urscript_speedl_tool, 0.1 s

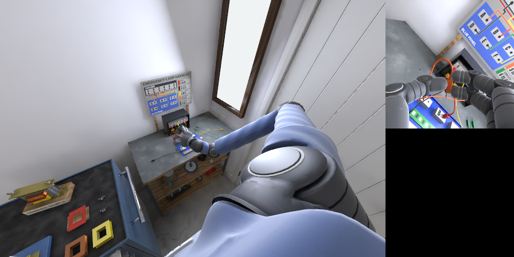R -122 672 699, -58 32 75, 44 -65 62, 5, tips 0 -16 158, 15 12 159, -15 12 160. Base. Head -41 41. Camera 1642, 0 66 75, 100 0 0

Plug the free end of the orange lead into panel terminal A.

speedl(in_tool([-0.055, 0.020, -0.014, -0.49, 0.28, 1.13]), a=5)
rq_move(255)
set_thumb([0.000, 0.000, 0.000])
set_index([0.000, 0.000, 0.000])
set_middle([0.000, 0.000, 0.000])
set_base([0.000, 0.000, 0.00])
set_head([0.00, 0.00])
